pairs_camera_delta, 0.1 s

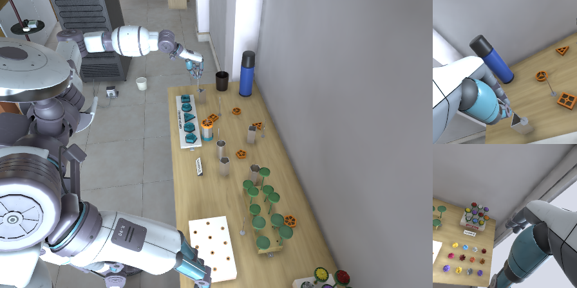R -96 207 472, -1 69 72, 99 9 -8, 119, tips 21 -14 152, 30 130 154, 6 130 155. L -106 -376 1570, 10 66 74, -95 30 -14, 0, tips 21 -50 153, 25 -68 155, 9 -55 83. Base. Camera 1931, 0 -69 -72

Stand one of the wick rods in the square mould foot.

R: position x=+0 y=+0 z=+0 thumb thumb_x=+0 thumb_y=+0 thumb_z=+0 | L: position x=-45 y=-11 z=+24 rotation rx=-0.1 ry=-0.1 rz=+0.1 thumb thumb_x=+1 thumb_y=-6 thumb_z=-2 index index_x=+1 index_y=+6 index_z=-2 middle middle_x=+0 middle_y=+0 middle_z=+0 | base forward=+0 left=+0 turn_left=+0.0
